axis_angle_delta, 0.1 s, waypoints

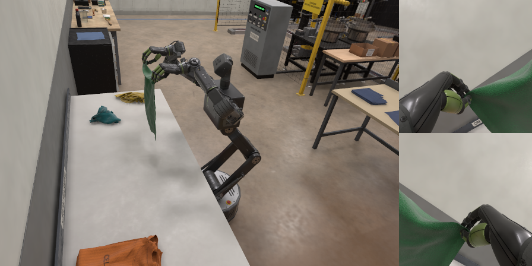R 513 -105 1382, 67 0 -75, 75 -1 67, 2, tips 16 43 122, 22 60 126, 4 60 126, -12 53 122, -28 55 109. L 513 137 1381, 67 -1 -74, -74 1 -67, 0, tips 19 -45 122, 22 -61 126, 4 -57 124, -12 -54 122, -28 -55 109. Base. Camera 801 1457 2001, -32 -75 -58, -94 34 8

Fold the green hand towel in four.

right position: 0.0 -0.1 0.0; rotation: 0.25 -0.97 0.00 0.5; gripper: 0.0; thumb: 0.1 1.3 -0.6; index: -0.1 -1.4 -0.5; middle: 0.1 -0.7 -0.3; ring: 0.0 0.0 0.0; little: 0.0 0.2 0.0
left position: 0.0 -0.1 0.0; rotation: 0.78 0.62 0.09 0.5; thumb: -0.2 -1.0 -0.4; index: -0.1 1.1 -0.4; middle: 0.0 0.3 -0.2; ring: 0.0 -0.1 0.0; little: 0.0 -0.1 0.0
base: 0.0 0.0 0.0
